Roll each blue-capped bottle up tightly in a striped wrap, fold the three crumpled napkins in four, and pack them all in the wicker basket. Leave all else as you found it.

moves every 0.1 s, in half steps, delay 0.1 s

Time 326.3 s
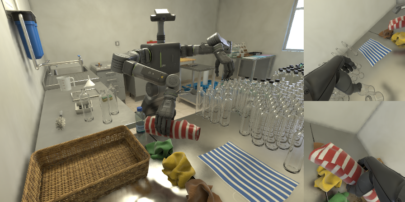C522 R513601406498600493460493409044t518515624i520575625m504574625r487575622l472578609e457531467 L601559485500600500463500593046t515484625i521423625m504422626r487422622l472420609e637527571

R436494495500526502500
R434494495500526500500
R434494495502526500500
R432494497502526500500l501498500e475494507
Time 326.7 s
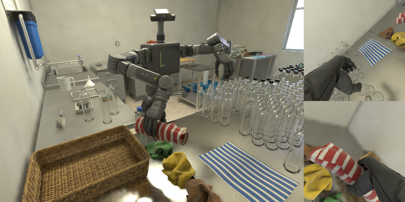C522 R500601404497600494444493417044t518515624i520575625m504574625r487576622l472579609e451532468 L601559485500600500463500593046t515484625i521423625m504422626r487422622l472420609e637527571

R433494499502526500500
R435494501500526500500
R433494501500524500500l500498500
R434498505502522500500
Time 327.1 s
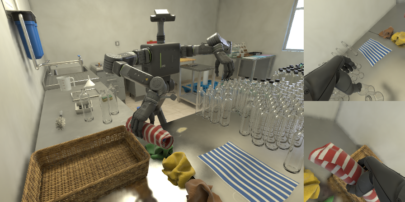C522 R487601403496600496430494429044t518515624i520575625m504574625r487576622l473579609e446532470 L601559485500600500463500593046t515484625i521423625m504422626r487422622l472420609e637528571

R434498505502522500500
R434498507502520500500
R434496507502516500500
R435498509502514500500
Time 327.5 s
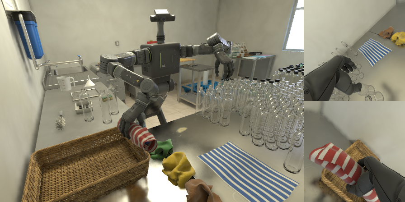C522 R473602404497600497420496440044t518515624i520575625m504574625r487576622l472579609e440533472 L601559485500600500463500593046t515484625i521423625m504422626r487422622l472420609e637528571

R437502513502512500500
R438510515502510500500
R440518518500508500500e467500519
R445524519500508500500
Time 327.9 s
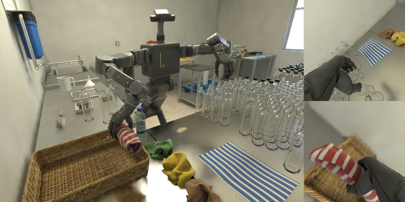C522 R460605406497600499416497446044t518515624i520575625m504574625r487576622l472579609e432534476 L601559485500600500463500593046t515484625i521423625m504422626r487422622l472420609e637528571

R451524520
R457522519502504500500
R467518519
R478510515
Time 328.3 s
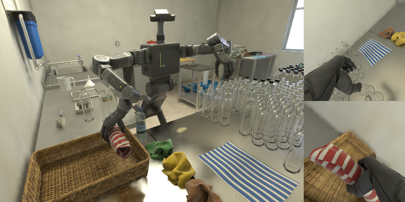C522 R450611409498600499414498449044t518515624i520575625m504574625r487576622l472579609e427535480 L601559485500600500463500593046t515484625i521423625m504422626r487422622l472420609e637528571

R489502508
hold
hold
hold
hold
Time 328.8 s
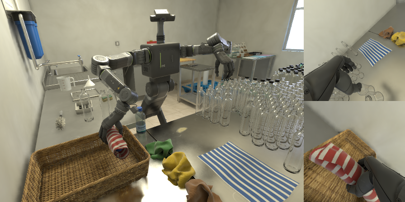C522 R448613410498600499414498449044t518516624i520575625m504574625r487576622l472579609e425536481 L601559485500600500463500593046t515484625i521423625m504422626r487422622l472420609e637528572

R501492504500500498500
R503490504
Rm500491497
hold
hold
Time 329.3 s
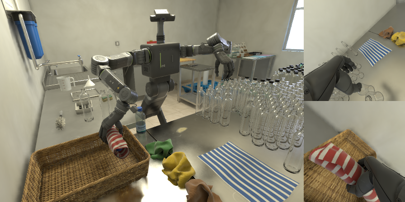C522 R448613410499600499414498449044t518516624i520575625m504574625r487576622l472579609e424536481 L601559485500600500463500593046t515484625i521423625m504422626r487422622l472420609e637528571

R501500504
R501510504
R499522506
R499528506
R497534507500502502500
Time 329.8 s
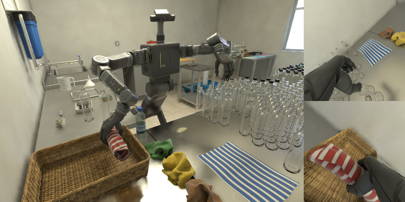C522 R448616410499600499414498449044t518516624i520575625m504574625r487576622l472579609e425536481 L601559485500600500463500593046t515484625i521423625m504422626r487422622l472420609e637528571

R499538504
R501542504
R501542504
R499542504
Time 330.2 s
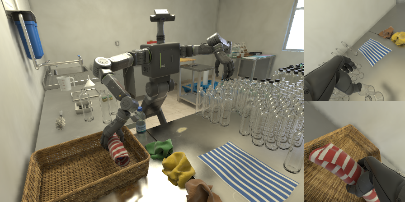C522 R448625411498600499414498450044t518516624i520575625m504574625r487576622l472579609e428539479 L601559485500600500463500593046t515484625i521423625m504422626r487422622l472420609e637528571

R499542504e522512487
R499538504
R501532504
R501524504
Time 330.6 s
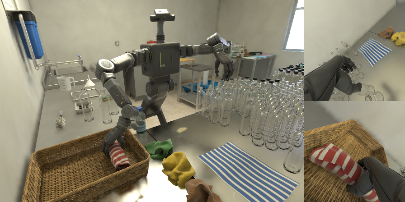C522 R448635411498600499414498450044t518516624i520575625m504574625r487576622l472579609e432542477 L600559485500600500463500593046t515484625i521423625m504422626r487422622l472420609e637527572

R501516504
hold
hold
hold
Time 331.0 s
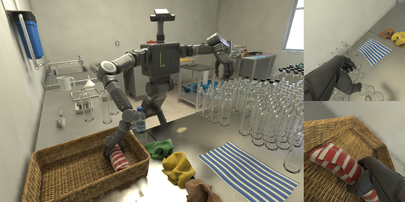C522 R448640411498600499413498450044t518516624i520575625m504574625r487576622l472579609e434544476 L601559485500600500463500593046t515484625i521423625m504422626r487422622l472420609e637528572

hold
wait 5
R500496502
R500500502
R501502504
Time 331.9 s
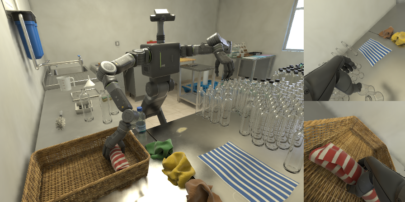C522 R448641411498600499414498450044t518516624i520575625m504574625r487576622l472579609e434544476 L601559485500600500463500593046t515484625i521423625m504422626r487422622l472420609e637528572

R501500504
R500496502
hold
hold
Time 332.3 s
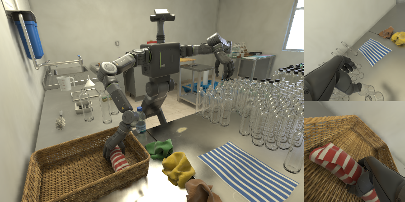C522 R448642411498600499414498450044t518516624i520575625m504574625r487576622l472579609e435545476 L601559485500600500463500593046t515484625i521423625m504422626r487422622l472420609e637528572

hold
hold
hold
R501496504
R501500504
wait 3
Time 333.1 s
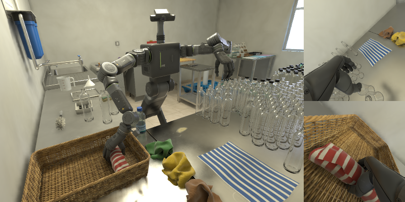C522 R448643411498600499413498450044t518516624i520575625m504574625r487576622l472579609e435546475 L601559485500600500463500593046t515484625i521423625m504422626r487422622l472420609e637528572

R500494502
R500496502
hold
Ri500480496
hold
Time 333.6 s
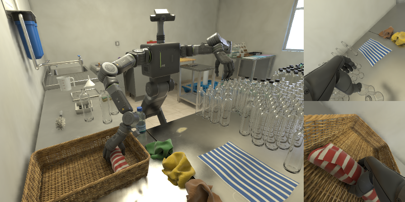C522 R448643411498600499414498450044t518516624i520575625m504574625r487575622l472579609e436546475 L601559485500600500463500593046t515484625i521423625m504422626r487422622l472420609e637528572

hold
R501498504
Rt500528494i500483497m501493498r501496499
Rt498516498i501491499m501498499r501499499l500499500
R500492502t497501501i501503500m500505500r500505500l500503500
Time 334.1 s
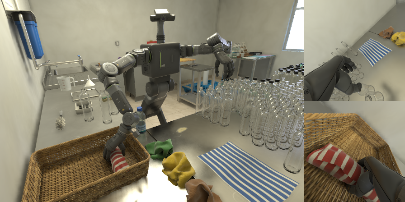C522 R448644411498600499414498450044t518516624i520575625m504574625r487575622l472579609e436546475 L601559485500600500463500593046t515484625i521423625m504422626r487422622l472420609e637528572

Rt497498501i500505500m500506500r500505500l500504500
Ri500504500m500506500r500505500
Rm500503500r500501500l500501500
Rt499495500i500505500m500505500r500504500l500504500
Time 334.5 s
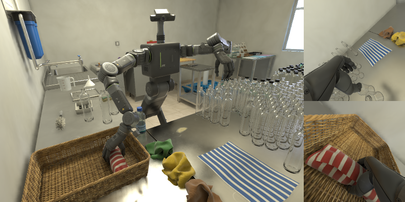C522 R448643411498600499413498450053t515513625i521581626m504581625r487581622l472583609e436546475 L601559485500600500463500593046t515484625i521423625m504422626r487422622l472420609e637528571

R500496502t500496500i500504500r500504500
Ri500502500m500502500
Ri500501500m500501500r500502500l500501500
Rt500496500i500504500m500504500r500504500l501501500
R501494504t500498500i500501500m500501500r500501500
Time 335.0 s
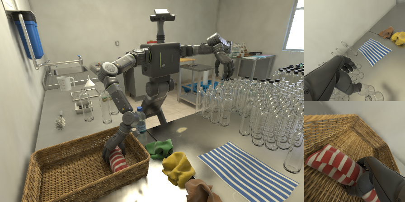C522 R448643411498600499414498450061t515509625i521585626m504585625r487585622l472587609e436546475 L601559485500600500463500593046t515484625i521423625m504422626r487422622l472420609e637528571

Rt500494500i500506500m500506500r500506500l500506499
R500492502t500498500i500502500m500502500r500502500l499503499
R500492502t500493500i500507500m500507500r500507500l499506498
R500492502t500497500i500502500m500502500r500502500l500501500
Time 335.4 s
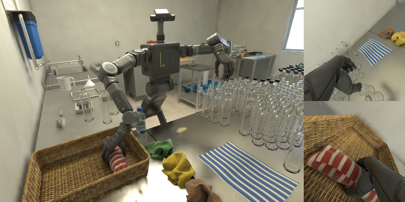C522 R448643411498600499414498450071t515504625i521590626m504590625r487590622l472591608e435546475 L601559485500600500463500593046t515484625i521423625m504422626r487422622l472420609e637528571

R500492502t500493500i500507500m500507500r500507500l500506498
R500492502t500494500i500506500m500506500r500506500l500505498
hold
R499494504
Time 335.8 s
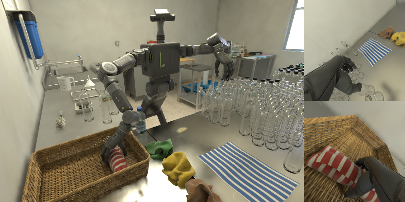C522 R448642411498600499414498450087t515496625i521598626m504597625r487598622l472598606e435545475 L601559485500600500463500593046t515484625i521423625m504422626r487422622l472420609e637528571

hold
R500496502
hold
R500494502
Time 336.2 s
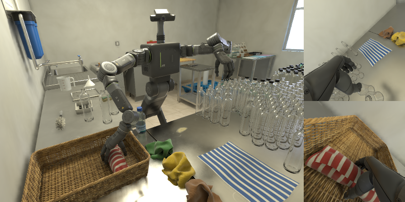C522 R448642411498600499414498450089t515495625i521599626m504598625r487599622l472599605e435545476 L601559485500600500463500593046t515484625i521423625m504422626r487422622l472420609e637528571

R500482502
R500464502
R500446502
R502434502t500501500i500499500m500499500r500499500l500499500
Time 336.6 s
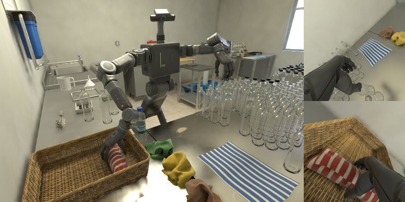C522 R448637411498600499413498450089t515495625i521599626m504598625r487599622l472599605e433544476 L601559485500600500463500593046t515484625i521423625m504422626r487422622l472420609e637528571

R504424501t500503501
R512420498500500498500t500499500i500501500r500501500l500501499e483470507
R522418496t500501500i500501500r500498500l500499501
R533422493500498500500t500509501i500495501m500497500r500495500l500497502
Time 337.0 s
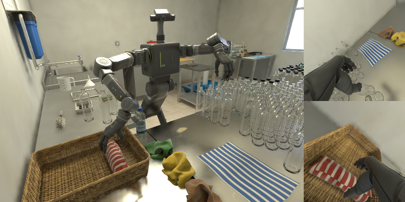C522 R449623410499600499413498450088t515496625i521599626m504598625r487599622l472599605e428539479 L600559485500600500463500593046t515484625i521423625m504422626r487422622l472420609e637528571

R547432490500494502500t500500499i500498500r500498500
R558444486500488502500t500500499i500498499m500495500r500496500
R568454484498484502500t500499499i500499499m500496500l500497501
R574464485498480502500t500503500i500497500m500495500r500496500l500496502
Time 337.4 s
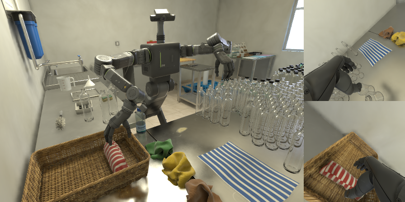C522 R459610408498600499416498445081t515499625i521595626m504593625r487594622l472595607e430535477 L601559485500600500463500593046t515484625i521423625m504422626r487422622l472420609e637528571

R580476490498478502500t500504500i500495500r500497500
R582486492498476500500t500504500m500496500r500496500l500497501
R582492494498474500500t500503500i500496500e541492480
R583494496498474500500t500503500i500496500m500496500r500496500l500497501
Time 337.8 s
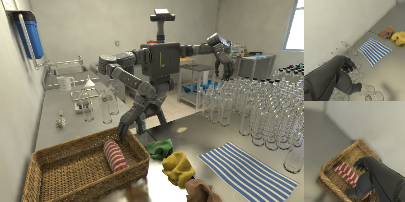C522 R475606405497600497426496433071t515503625i521590625m504588625r487589622l472590609e437534473 L601559485500600500463500593046t515484625i521423625m504422626r487422622l472420609e637528571

R584492499498472500500t500503500i500496500
R584494501500470500500t500503500i500496500m500496500r500496500l500496500
R582496502500470500500t500504500i500496500
R584496501500470500500i500496500m500497500r500496500l500497500
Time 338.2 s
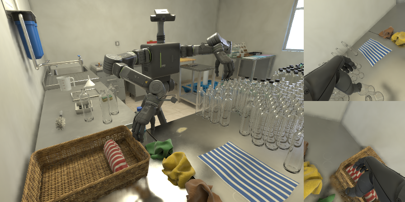C522 R492606404497600497441495420063t515507625i521585626m504584625r487585622l473586609e445533470 L601559485500600500463500593046t515484625i521423625m504422626r487422622l472420609e637528571

R584496503498470500500t500504500i500497500m500498500
R585496505498470500500t500504500i500497500m500497500r500497500l500498500e544498487
R583496508498470500500t500504500m500498500e545492489
R582498510500470500500t500505500i500497500m500498500
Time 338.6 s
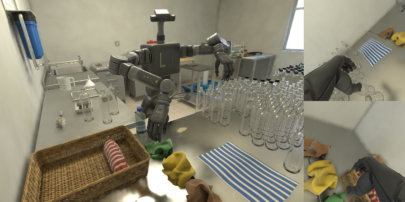C522 R508606404497600495459495409055t515511625i521581626m504581625r487581622l473583609e453534467 L601560485500600500463500593046t515484625i521423625m504422626r487422622l472420609e637528571

R584502510500468498500t500499500i500499500m500500499
R582512510500468498500t500500499m500500499
R580512510500466498500m500501500
R578516513500466500500t500501500
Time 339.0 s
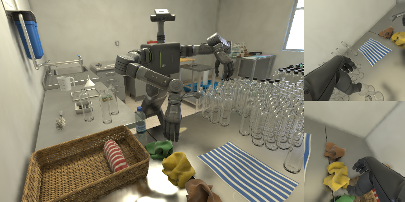C522 R525607405499600495480495402052t515513624i521580626m504580625r487581622l473583609e462534466 L601559485500600500463500593046t515484625i521423625m504422626r487422622l472420609e637528571

R578520513498466500500
R580522514498466500500e552514496
R578526513500468498500e553514498
R576526513500470498500e551518500
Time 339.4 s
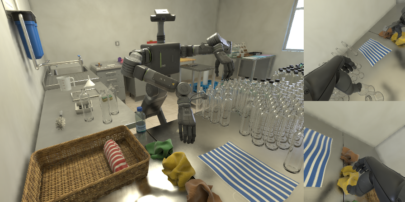C522 R541612408499600495503495400052t515513624i521580626m504581625r487581622l473583609e470537465 L601559485500600500463500593046t515484625i521423625m504422626r487422622l472420609e637528571

R575530516500470498500e551524502
R575532518500470500500e550522506
R573532518500474500500e556526507
R571534518500476500500e557528511
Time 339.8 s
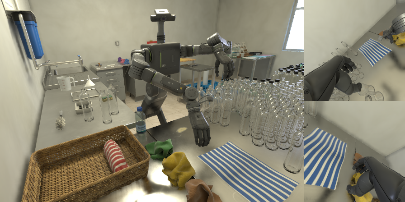C522 R556618410501600495524495403052t515513624i521580626m504581625r487581622l473583609e480541465 L601559485500600500463500593046t515484625i521423625m504422626r487422622l472420609e637528571

R571538520500478498500e560534512
R569538519500480498500e562534516
R565544519500482500500e566538521
R563544520500484500500
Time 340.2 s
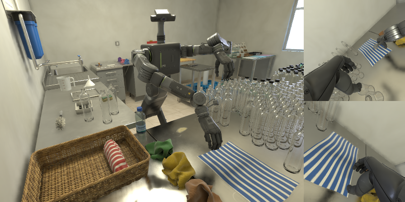C522 R570627413501600496538496408052t515513624i521580626m504581625r487581622l473583609e492547468 L601560485500600500463500593046t515484625i521423625m504422626r487422622l472420609e637528571

R557544519500486500500
R546540515500490500500
R535530511500492500500
R522520510
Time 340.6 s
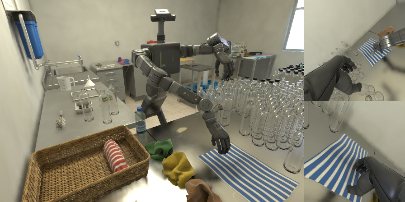C522 R581636417501600497546497411052t515513624i521580626m504581625r487581622l473583609e504554473 L601559485500600500463500593046t515484625i521423625m504422626r487422622l472420609e637528571

R511510506
R503502504
hold
hold
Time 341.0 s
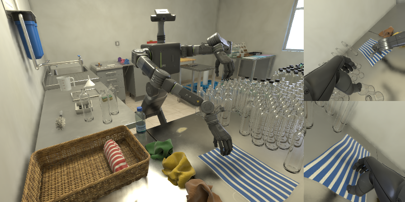C522 R584638417501600497547497412052t515513624i521580626m504581625r487581622l473583609e509558476 L601559485500600500463500593046t515484625i521423625m504422626r487422622l472420609e637528571

hold
hold
R496498501
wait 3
R498504502
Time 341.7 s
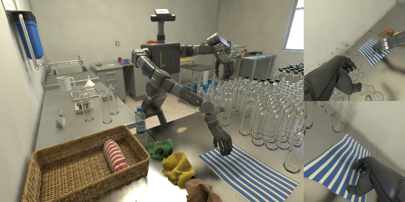C522 R583638417501600497547497412052t515513624i521580626m504581625r487581622l473583609e508558476 L601559485500600500463500593046t515484625i521423625m504422626r487422622l472420609e637528571

R498510500
R498518500
R498522500
R500526502
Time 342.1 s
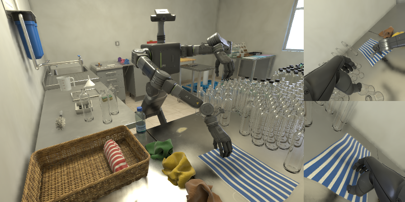C522 R583641417501600497547497412052t515513624i521580626m504581625r487581622l473583609e510559477 L601559485500600500463500593046t515484625i521423625m504422626r487422622l472420609e637528571

R500524500
R500520500
R498514500
R498508502
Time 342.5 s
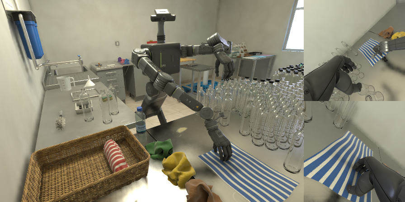C522 R584646416501600497547497412052t515513624i521580626m504581625r487581622l473583609e514564482 L601559485500600500463500593046t515484625i521423625m504422626r487422622l472420609e637528571

hold
Rt501500500
hold
hold
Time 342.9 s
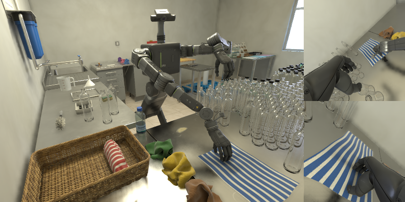C522 R584646416501600497547497412052t515513624i521580626m504581625r487581622l473583609e515565483 L601559485500600500463500593046t515484625i521423625m504422626r487422622l472420609e637528571

R493504507
R487504517
R479504527
R470504535e450474463
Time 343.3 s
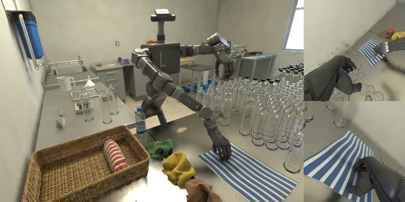C522 R583646418501600497547497412050t515515624i521580626m504581625r487581622l473583609e513564481 L601559485500600500463500593046t515484625i521423625m504422626r487422622l472420609e637528571

R466506542500498500500e448472466
R464506546t500497501
R463506548
R463506548t500496501
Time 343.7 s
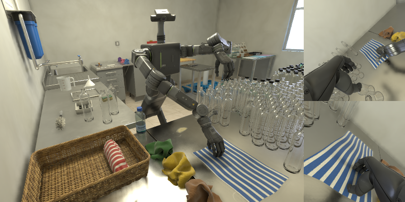C522 R577646425501600497548497412050t515516624i521580626m504581625r487581622l473583609e502559474 L601559485500600500463500593046t515484625i521423625m504422626r487422622l472420609e637528571

R461506549t500495500
R463506548
R463506548t500495500e461494489
R463504548e464494491
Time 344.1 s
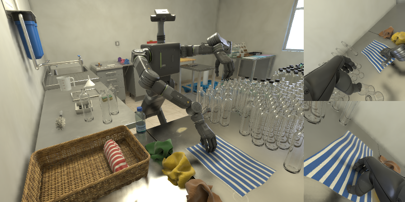C522 R571646434501600497548497412052t515514624i521580626m504581625r487581622l473583609e493557470 L601559485500600500463500593046t515484625i521423625m504422626r487422622l472420609e637528571

R463504548e464496493
R465504548t500497500e464502495
R465506548500498500500e464500495
R463506548e467502497
